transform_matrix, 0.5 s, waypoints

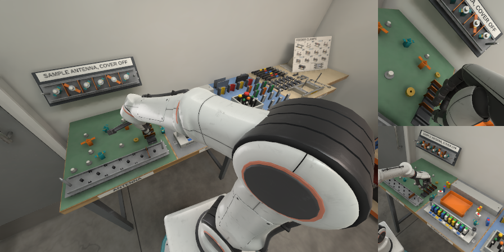R 553 179 86, 9 -16 -98, 98 18 6, 6, tips 21 53 177, 33 80 178, 9 81 178, -14 57 94, -30 55 85. Base. Camera 18 131 611, 67 -23 -71, -32 -95 0
matrix: -0.167 0.981 0.094 0.553 0.971 0.181 -0.156 0.179 -0.170 0.065 -0.983 0.086; gripper: 0.006; thumb: 0.021 0.053 0.177; index: 0.033 0.080 0.178; middle: 0.009 0.081 0.178; ring: -0.014 0.057 0.094; little: -0.030 0.055 0.085
base: 0.000 0.000 0.000

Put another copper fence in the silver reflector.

matrix: -0.168 0.981 0.097 0.569 0.985 0.171 -0.020 0.175 -0.036 0.092 -0.995 0.077; gripper: 0.007; thumb: 0.021 0.052 0.177
